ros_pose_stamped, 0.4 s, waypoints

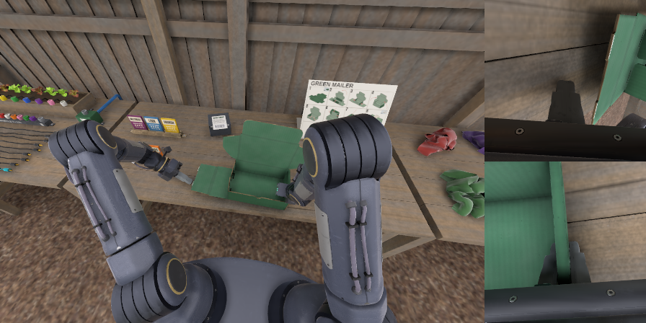R 466 -117 25, 50 8 -86, -2 -99 -11, 9. L 465 311 21, -2 -71 -71, -2 -71 71, 0. Base. Head 8 50. Camera 49 12 700, 63 9 -77, 14 -99 0
right_pose: {position: {x: 0.4659, y: -0.1165, z: 0.0251}, orientation: {x: -0.965, y: 0.025, z: -0.256, w: 0.049}}
right_gripper: {position: 0.0093}
left_pose: {position: {x: 0.4651, y: 0.3111, z: 0.0214}, orientation: {x: 0.923, y: -0.010, z: -0.005, w: 0.384}}
left_gripper: {position: 0.0000}
base: {forward: 0.0000, left: 0.0000, turn_left: 0.000}
head: {pan: 0.138, tilt: 0.873}

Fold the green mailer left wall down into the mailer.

right_pose: {position: {x: 0.4659, y: -0.1160, z: 0.0238}, orientation: {x: -0.964, y: 0.026, z: -0.260, w: 0.051}}
right_gripper: {position: 0.0083}
left_pose: {position: {x: 0.4648, y: 0.2690, z: 0.0292}, orientation: {x: 0.923, y: -0.011, z: -0.005, w: 0.384}}
left_gripper: {position: 0.0400}
head: {pan: 0.137, tilt: 0.873}
